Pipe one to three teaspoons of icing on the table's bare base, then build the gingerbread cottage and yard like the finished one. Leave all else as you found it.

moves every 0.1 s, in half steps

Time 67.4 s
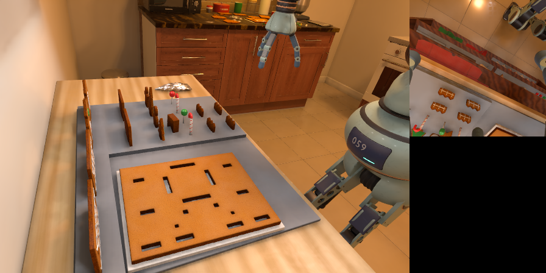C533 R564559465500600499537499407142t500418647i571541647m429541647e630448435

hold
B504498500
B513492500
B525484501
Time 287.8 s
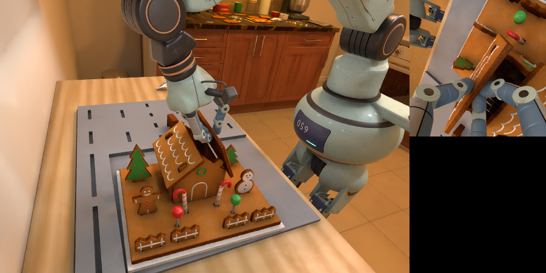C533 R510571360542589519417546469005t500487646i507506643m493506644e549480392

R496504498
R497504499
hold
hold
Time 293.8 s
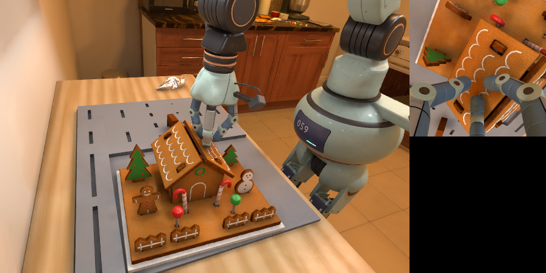C533 R510575362499600500406500465020t500482647i516508647m484508647e565457401

hold
Rm500501500
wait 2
R507482503t500496500i504504500m496504500
R512466511500498500500t500484500i517511500m484511500
R509480545499494498500t500482500m484510500
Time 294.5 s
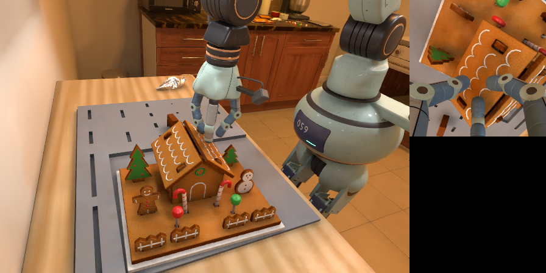C533 R511571363499600500407499464029t500477647i519512646m481512647e568454403

R501508579497492495500i513507500m487507500
R493524604497490495500i505502500
R486530615497486495500m498500500
R472534613498486497500
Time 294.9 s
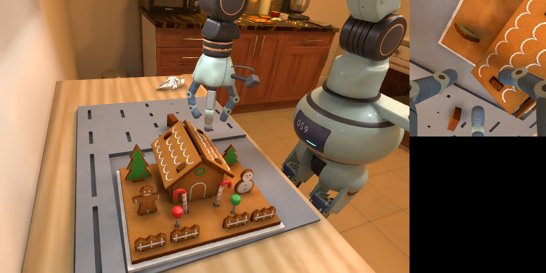C533 R510575384503600497410501457057t500464647i531518646m468519647e566452412

R455536608500490500500
R436534599504492502500
R425534589506492506500
R423536579506494506500
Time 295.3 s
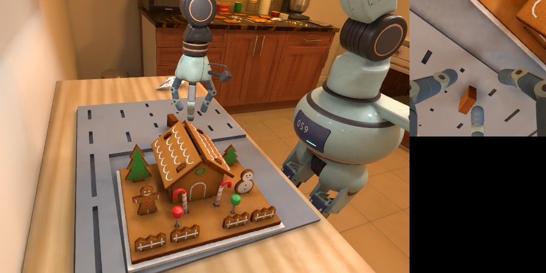C533 R497582406502600498413501451057t500464647i531518646m468518647e556458420

R429536567506494506500
R444536550
R465534531500498500500
R485522513
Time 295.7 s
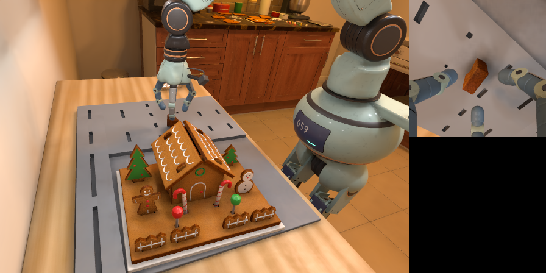C533 R485590417501600500415501448057t500464647i531518646m468518647e547466425

R495508503
hold
hold
R499516498501504502500t500513500i490494500m511494500
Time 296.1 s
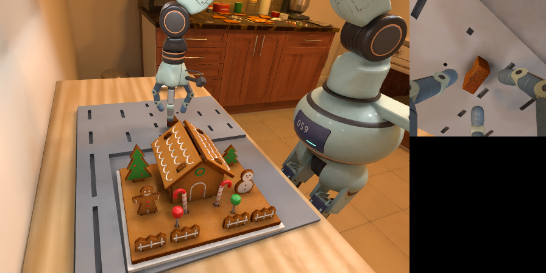C533 R484591417500600500415500448057t500464647i531518646m468518647e546467425

R496532498500506500500
R496534498t500513500i490494500m511494500
R497526499i491495500m505497500
R500514500t500505500i496497500m505497500
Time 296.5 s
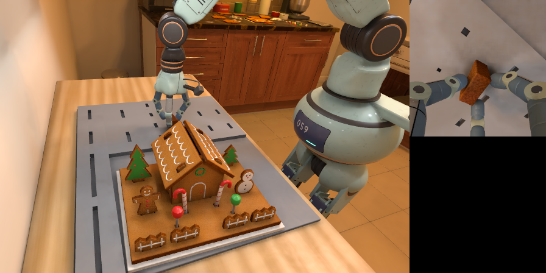C533 R484598417501600500413501450032t500477647i521512647m479512647e543471424

Rt500501500i496497500m505497500
Rt500504498i497498498m505497498
Rt500508496i493496496m507495496
Ri493496496
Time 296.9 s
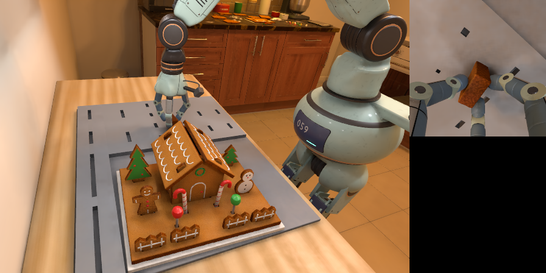C533 R484598417501600500413500450026t500478647i517511646m483511646e543472424

Rt500509497i494495497m506495497
Ri496494498m504495498
hold
R500500500i497494498m504494498
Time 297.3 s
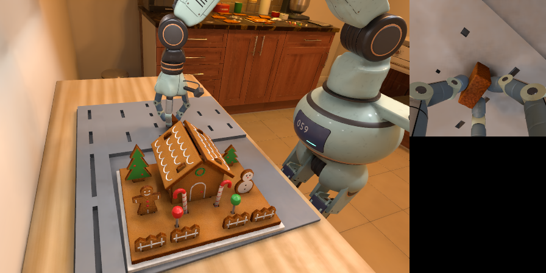C533 R484598417501600500413500450024t500479647i516511645m484511646e543472424

hold
R500496500
R501480497t500508497i495496498m506495497
R503460491500494500500
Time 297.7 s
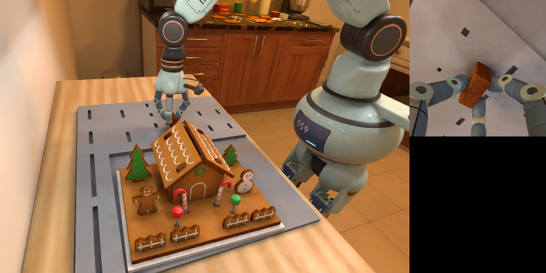C533 R484595417500600500414500450024t500479647i516511645m484511646e544471424

R510446472501478502500
R518436452501462502500
R524432435501450502500
R527430426502442503500
